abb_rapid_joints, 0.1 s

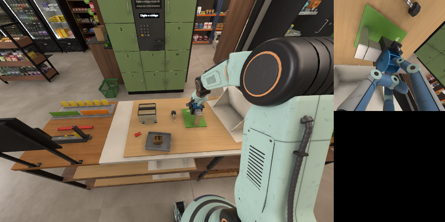R joints 0 24 103 -17 26 13, 580 -37 1033, 38 -13 -91, 92 4 38, 26, tips 0 29 103, 16 5 150, -16 6 150. Torso joints 308. Base. Head -4 48. Camera 48 205 1559, 67 -4 -74, -7 -100 0
MoveAbsJ [0.4,23.5,103.0,-17.3,26.3,13.0], vmax, fine, tool0;
g_MoveTo 25.8;
Set_thumb [0.0,28.5,102.9];
Set_index [16.3,5.1,149.9];
Set_middle [-16.2,5.7,150.0];
Set_torso [307.7];
Set_base [0.0,0.0,0.0];
Set_head [-3.8,47.7];

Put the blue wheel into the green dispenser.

MoveAbsJ [0.4,23.7,103.1,-17.5,26.0,13.3], vmax, fine, tool0;
g_MoveTo 11.1;
Set_thumb [0.0,28.4,102.9];
Set_index [2.7,2.3,144.7];
Set_middle [-2.8,2.9,145.1];
Set_base [0.0,0.1,0.0];
